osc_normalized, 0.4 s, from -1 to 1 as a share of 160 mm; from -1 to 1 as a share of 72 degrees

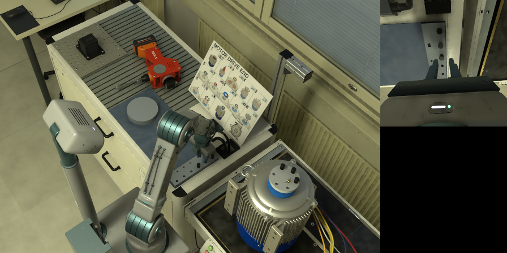R 468 165 94, 0 -1 -100, 2 -100 1, 27. Base. Camera -273 -620 1798, 38 45 -81, 78 -63 2

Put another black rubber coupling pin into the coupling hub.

[-0.042, 0.032, -0.070, 0.005, 0.003, -0.020, 0.51, 0.000, 0.000, 0.000]
